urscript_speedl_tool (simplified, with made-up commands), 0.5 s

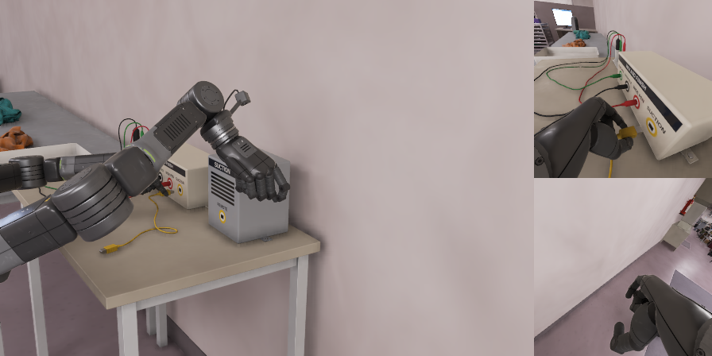R 2 407 1129, 16 97 21, 80 0 -61, 29, tips 15 16 107, 16 78 107, 7 44 74, -10 40 66, -22 39 59. L -319 643 1844, 53 77 35, 55 1 -84, 7, tips 16 -31 125, 15 -61 125, 6 -44 68, -10 -41 60, -22 -41 55. Base. Camera 702, 1 31 95, 100 -2 0

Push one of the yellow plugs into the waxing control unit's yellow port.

right: speedl(in_tool([0.000, -0.001, -0.001, 0.00, 0.00, 0.00]), a=5)
right: rq_move(176)
right: set_thumb([0.000, 0.000, 0.000])
right: set_index([0.000, 0.000, 0.000])
right: set_middle([0.000, 0.000, 0.000])
right: set_ring([0.000, 0.000, 0.000])
right: set_little([0.000, 0.000, 0.000])
left: speedl(in_tool([0.030, 0.003, 0.024, -0.04, -0.02, -0.01]), a=5)
left: rq_move(255)
left: set_thumb([0.000, 0.000, 0.000])
left: set_index([0.000, 0.000, 0.000])
left: set_middle([0.000, 0.000, 0.000])
left: set_ring([0.000, 0.000, 0.000])
left: set_little([0.000, 0.000, 0.000])
set_base([0.000, 0.000, 0.000])
